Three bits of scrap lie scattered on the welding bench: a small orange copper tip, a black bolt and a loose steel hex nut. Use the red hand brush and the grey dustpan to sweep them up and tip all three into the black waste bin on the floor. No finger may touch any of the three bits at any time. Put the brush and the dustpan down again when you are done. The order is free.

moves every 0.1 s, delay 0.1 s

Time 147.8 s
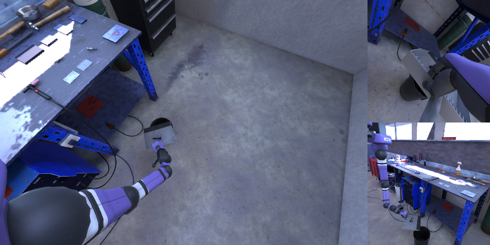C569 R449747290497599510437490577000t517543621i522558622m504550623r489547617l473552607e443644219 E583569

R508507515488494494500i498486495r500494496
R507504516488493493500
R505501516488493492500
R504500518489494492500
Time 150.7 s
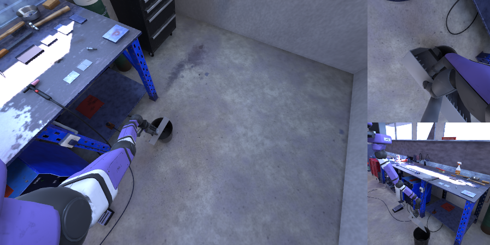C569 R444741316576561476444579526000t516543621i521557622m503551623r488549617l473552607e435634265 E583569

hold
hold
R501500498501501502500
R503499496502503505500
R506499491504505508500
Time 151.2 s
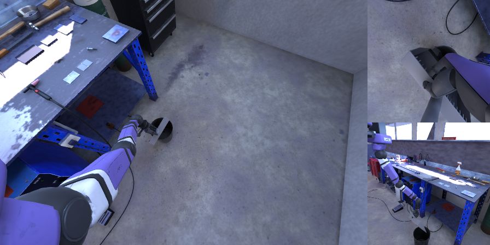C569 R444741316575562476444578526000t516543620i521557622m504551623r488549617l473552607e436635264 E583569

R508498489506506511500
R509498486507508514500
R510498485507509515500
R510497485508509515500
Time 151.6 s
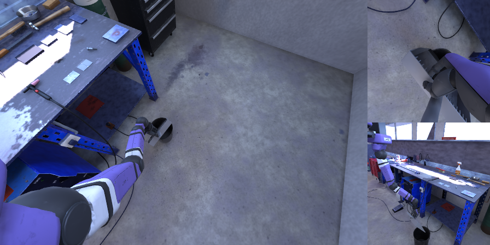C569 R446741311562574474435566537000t516543620i521557622m504551623r488549617l473552607e445641248 E583569

R510497485508509516500
R510498484508509516500
R510498485508509516500
R509498485508509516500
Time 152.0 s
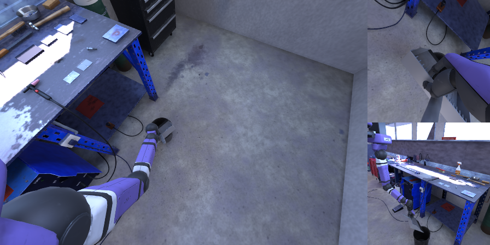C569 R450740305540589477428546552000t516543621i521558622m504551623r488549617l473552607e450644232 E583569

R508497484508508516500
R506494484510508515500
R502490483511509513500
R497486483513509511500
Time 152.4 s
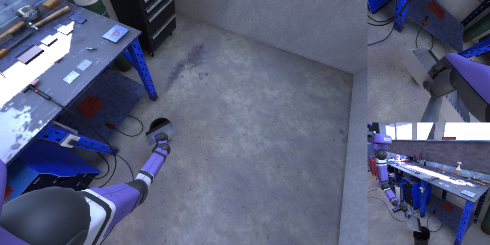C569 R452739298516598485427522565000t516543621i520558622m504551623r488548617l473552607e449644224 E583569

R493482484515508509500
R492475489514510507500
R492468496513513506500
R493462505510516503500
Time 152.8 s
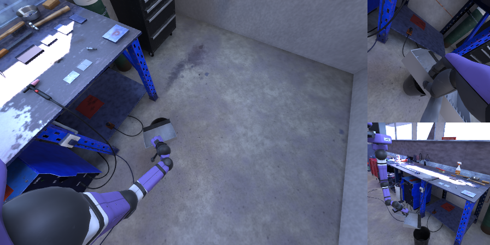C569 R450731292501600503436498577000t516543621i520558622m504551623r488548617l473552607e439643214 E583569

R494458512507517501500
R496456516505518500500
R498456519504519500500t495531481i500484494r501496498
R497459518503518500500
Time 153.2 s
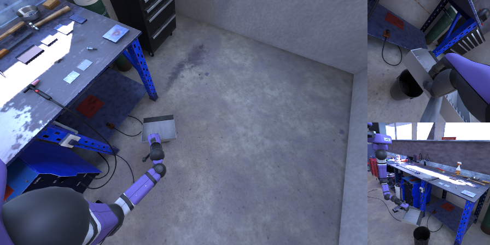C569 R447714296500599514457488589000t516543621i520558622m504551623r488548617l473552607e430639202 E583569

R497462517503516499500
R498464516503515499500i499486495
R498466515503514499500
R498467514503514499500
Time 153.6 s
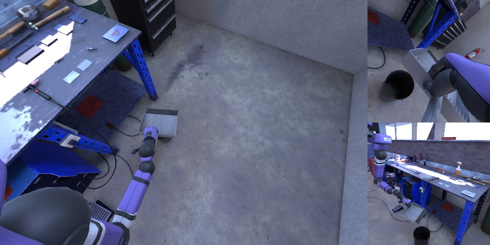C569 R446697304503599516480485597000t516543621i522557622m504551623r489549617l473552607e441636189 E583569

R498468514503513499500
R499470514503513499500
R498471514502512498500
R498472513502512498500
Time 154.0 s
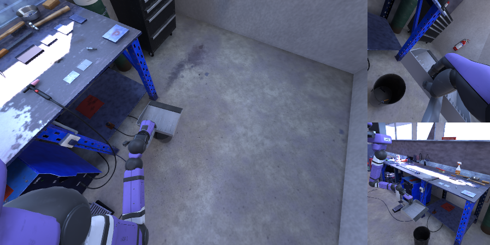C569 R445684310506598519500481598000t516543621i522558622m504551623r489549617l473552607e457637191 E583569

R497472513502512499500
R497474512502511499500
R496479511501509499500
R497485508500507498500
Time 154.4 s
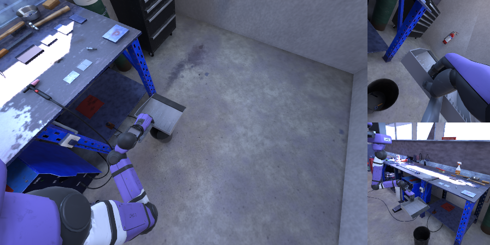C569 R444671315510597520517478596000t516543621i522558622m504551623r489549617l473552607e461641207 E583569

R499491504
hold
hold
hold
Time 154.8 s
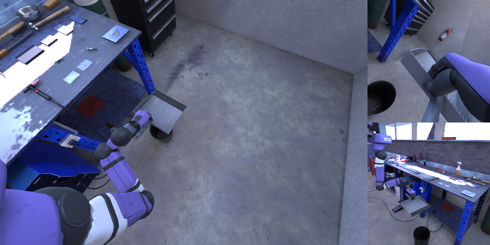C569 R443667317512597520523478595000t516543621i522558622m504551623r489549617l473552607e457643215 E583569

hold
hold
R500499501
R500495501e498497503
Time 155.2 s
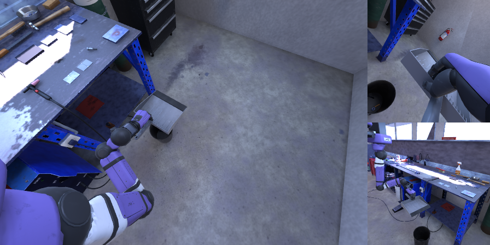C569 R444667317512597519523478595000t516543621i522558622m504551623r489549617l473552607e457643215 E583569

R500489500e499491502
R500484500e500484501
R500480500e499481501
R500476500e497480504
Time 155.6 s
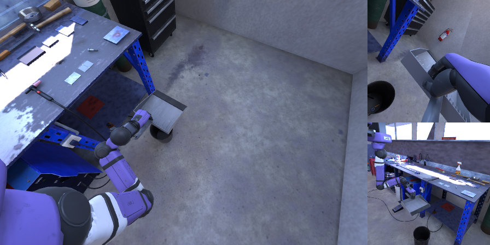C569 R444667317512597519523478595000t516543621i522558622m504551623r489549617l473552607e457643216 E583569

R500476500e497480504
R500478500e499480502
R501479500e499480501
R500480500e500480500
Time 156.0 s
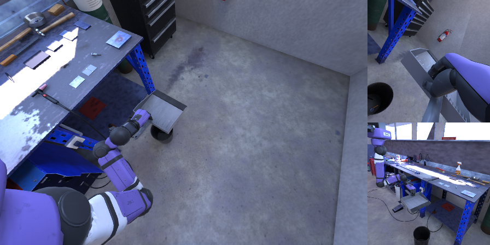C569 R444665317512597519523478595000t516543621i522558622m504551623r489549617l473552607e456644217 E583569

R500480500e500480501
R500481500e500480501
R500481501e500480500
R500479501e499480501
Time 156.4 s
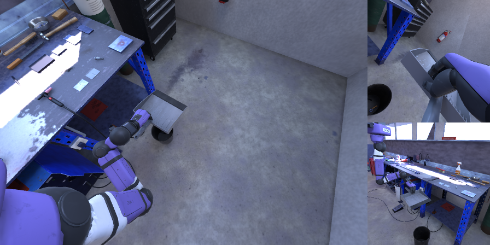C569 R444665317512597519523478595000t516543621i522558622m504551623r489549617l473552607e456644217 E583569

R500479500e500480501
R500480500e500480500
R500482500e501480499
R500480500e500480500
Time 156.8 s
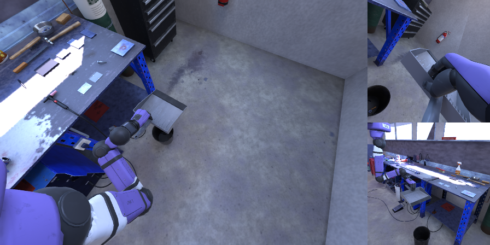C569 R444665317512597519523478595000t516543621i522558622m504551623r489549617l473552607e456644217 E583569

R500479500e499480501
R500480500e500480500
R500480500e500480500
R501480500e500480501
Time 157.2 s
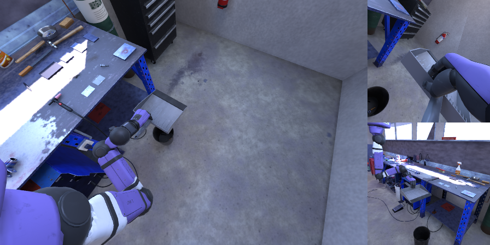C569 R443665317512597519523478595000t516543621i522558622m504551623r489549617l473552607e456644217 E583569

R500480500e500480501
R500481500e500480500
R500481500e500480500
R500484500e502480498
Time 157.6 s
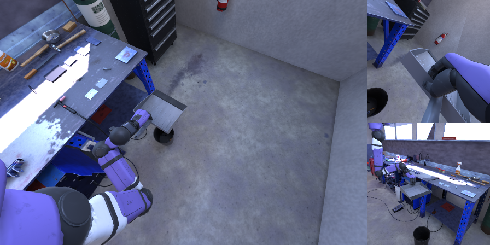C569 R444665317512597519523478595000t516543621i522558622m504551623r489549617l473552607e456644217 E583569

R500489500e503481496
R501494500e503489496
Re501497499
R500499500
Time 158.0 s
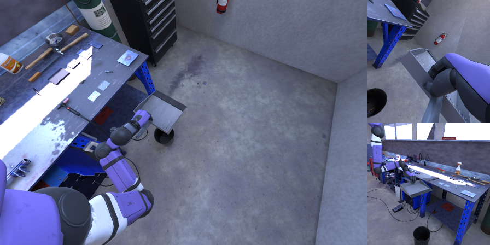C569 R444667317512597519523478595000t516543621i522558622m504551623r489549617l473552607e457643216 E583569

hold
hold
hold
B499501502
B497502507
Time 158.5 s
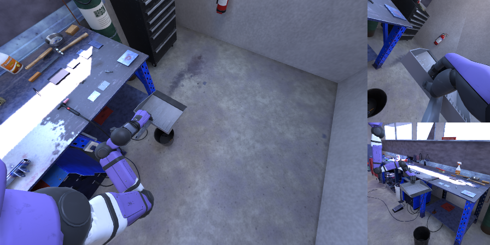C569 R444667317512597519523478595000t516543621i522558622m504551623r489549617l473552607e457643216 E583569

B494504515
B490507522
B487510529
B484513536
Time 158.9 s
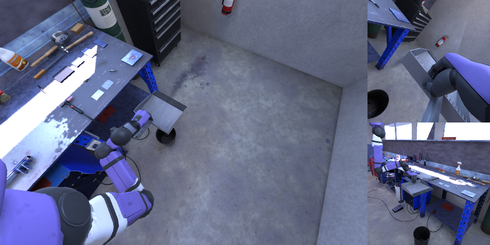C569 R444667317512597519523478595000t516543621i522558622m504551623r489549617l473552607e457643216 E583569

B481516543
B478519548
B476523554
B474527560
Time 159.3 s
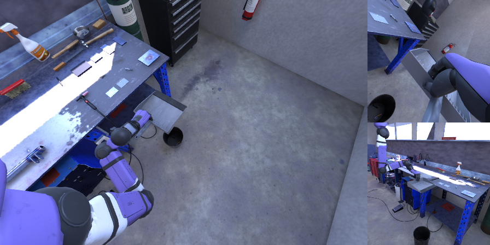C569 R444667317512597519523478595000t516543621i522558622m504551623r489549617l473552607e457643216 E583569

B472530565
Rm501481488r501494497 B471535569
B471540573
B471544576
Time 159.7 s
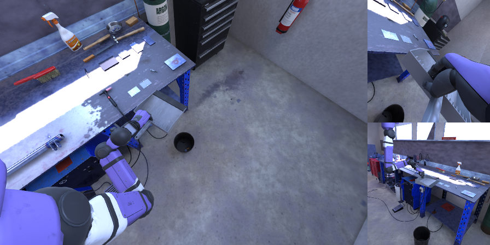C569 R444667317512597519523478595000t516543621i522558622m504551623r489549617l473552607e457643216 E583569

B472547579
B474551582
B476555584
B479558585
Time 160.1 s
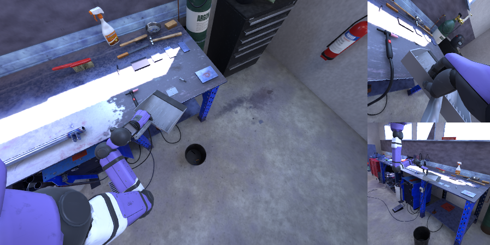C569 R444667317512597519523478595000t516543621i522558622m505551623r489548617l473552607e457643216 E583569

B482560585
B486560585
B490560584
B495559583
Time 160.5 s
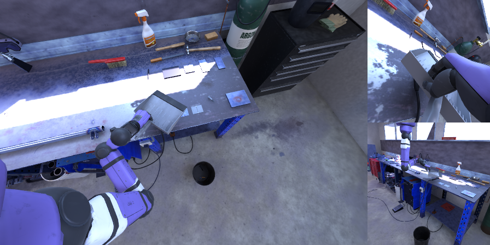C569 R443667317512597520523478595000t516543621i522558622m505551623r489548617l473552607e457643216 E583569

B499558581
B501555579
B504551576
B507547572
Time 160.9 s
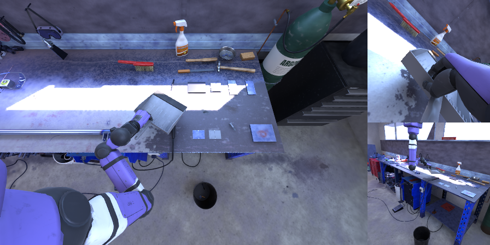C569 R444667317512597520523478595000t516543621i522558622m505551623r489548617l473552607e457643216 E583569

B509543568
R499499500500500500500 B511539563
B511535558
B511530553
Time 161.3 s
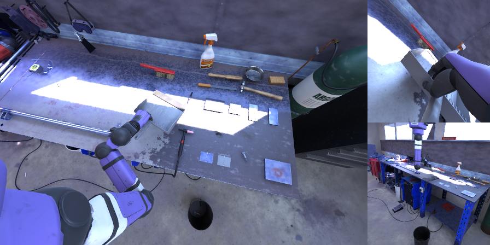C569 R444667317512597519523478595000t516543621i522558622m505551623r489548617l473552607e457643216 E583569

B511525547
B510521541
B508517534
B507513527
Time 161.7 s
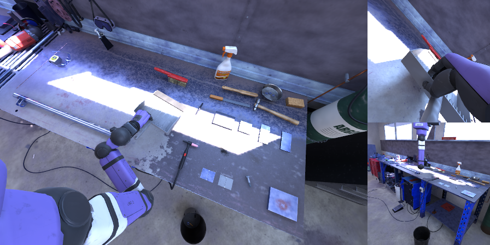C569 R444667317512597519523478595000t516543621i522558622m505551623r489548617l473552607e457643216 E583569

B506509520
B504506513
B501503506
hold
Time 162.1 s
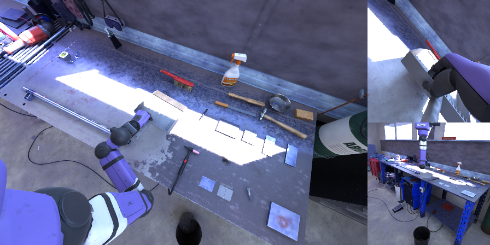C569 R444667317512597519523479595000t516543621i522558622m505551623r489548617l473552607e457643216 E583569

hold
hold
hold
R501506503500498499500
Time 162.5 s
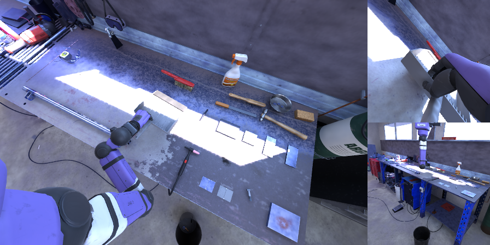C569 R444667317512597519523479595000t516543621i522558622m505551623r489548617l473552607e457643216 E583569

R503514506500496499500
R505523508500495500500
R505530510500493500500
R504533510500492500500
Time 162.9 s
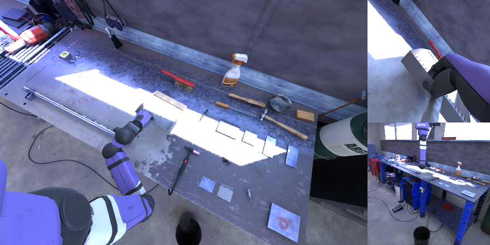C569 R445673319511598519518479596000t516543621i522558622m505551623r489548617l473552607e458643211 E583569

R503531509500493500500
R501527506501495500500
R501523503
R501519501501499500500
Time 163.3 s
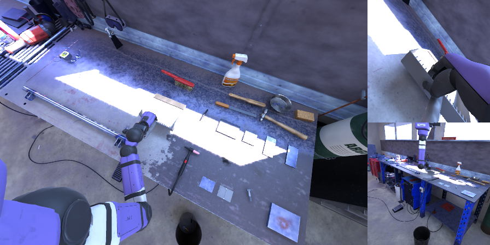C569 R446686323510598518509481598000t516543621i522558622m505551623r489548617l473552607e456642206 E583569

R500515501
R500510501t496531481r500496497
R500507500
hold
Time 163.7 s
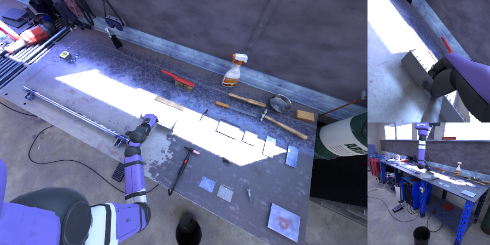C569 R446693323509598519508480598000t516543621i522558622m505551623r489548617l473552607e455642205 E583569

hold
hold
R500500500500500500500t498523487i498489496m501486491r500498499
Rt498508497i499496499m500495498r500499500
Rt500499500i500501500m500501500r500501500l500501500
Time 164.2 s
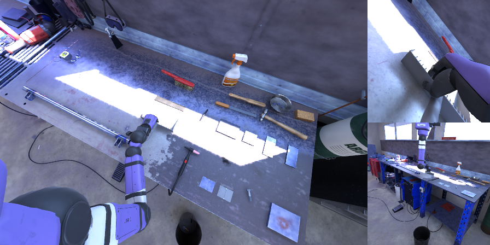C569 R446694323509598519508481598000t517543621i521558622m504551623r489549616l473552607e455642205 E583569

Rt500498500i501502500m500502500r500502500l500502500
Rt499497500i501503500m500503500r500504500l500504501
Rt499497499i501504500m500504499r500504500l500505501
Rt498486500i500514501m501514500r500510501l499513501
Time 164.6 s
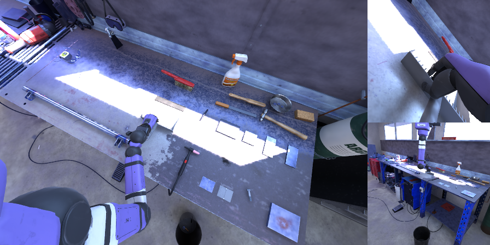C569 R446694323509598519508480598003t517539621i522561622m504554623r489552617l473555607e455642205 E583569

Rt499479500i499522501m501525500r499522502l498519500
Rt499482501i499517501m500519500l500515500
Ri499508500r499513501l500512499
Ri499499500r500507501l501507499
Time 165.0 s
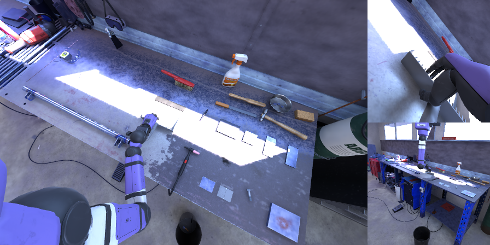C569 R446694323509598519508480598044t515520622i522581623m504576623r488573619l472574608e455642205 E583569

Ri499496500m500501500
Rr500503500
Ri500498500
hold
hold
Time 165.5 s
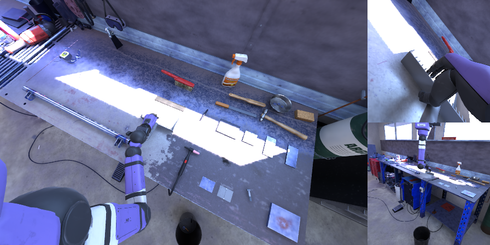C569 R446694323509598519508480598045t515518622i521578623m504578623r488578619l473579607e455642205 E583569

R500494500t500492500i500508500m500508500r500508500l500508498
R500485500t500487500i500512500m500513500r500512500l500511497
R500475501t500487500m500511500r500511500l500508498
R500468500t499490499l500505498
R500462499500499500500t499496500i500502500
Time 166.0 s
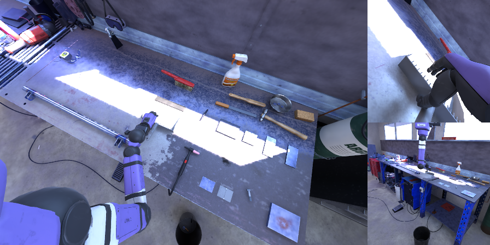C569 R446688323509598519508480598067t516507622i521588623m504589623r488589619l473589604e455642205 E583569

R499458497500497500500t500501500
R498454495500495500500
R496453494500494500500
R496457493499493500500
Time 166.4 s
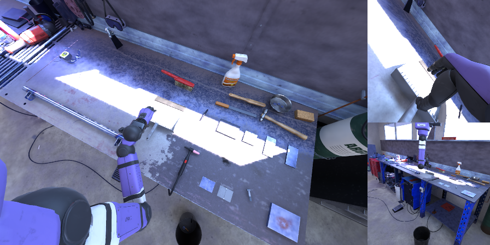C569 R445670322508598520504480598071t515504622i521590623m504590623r488591619l473591604e456642206 E583569

R497462494499494500500
R498473496500496500500
R498483498500497500500e492504528
R500492497499498500500e491503527
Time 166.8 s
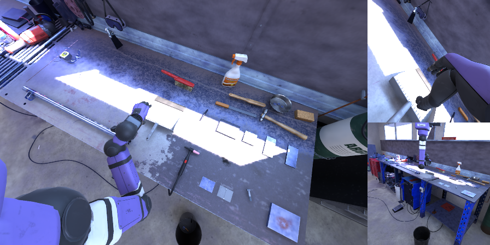C569 R444654319506598521496479598070t515505622i521590623m504590623r488591619l473591604e455643213 E583569

hold
hold
R501502500
hold
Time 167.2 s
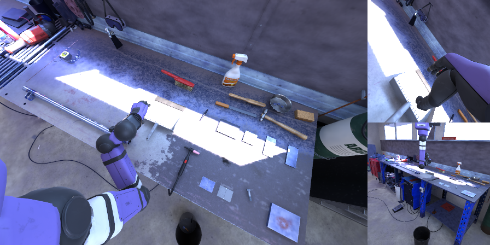C569 R444651318506598520494480598070t515505622i521590623m504590623r488591619l473591604e452644220 E583569

hold
hold
hold
hold
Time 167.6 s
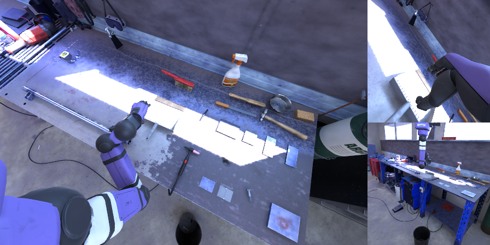C569 R444651319506598520494480598070t515505622i521590623m504590623r488591619l473591604e452644220 E583569

hold
hold
hold
hold
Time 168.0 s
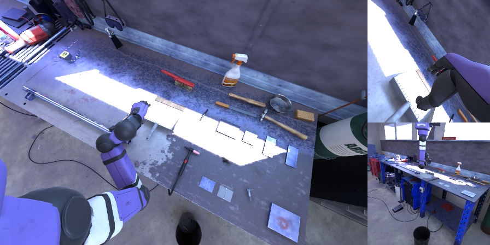C569 R444651319506598520495480598070t515505622i521590623m504590623r488591619l473591604e452644220 E583569

done
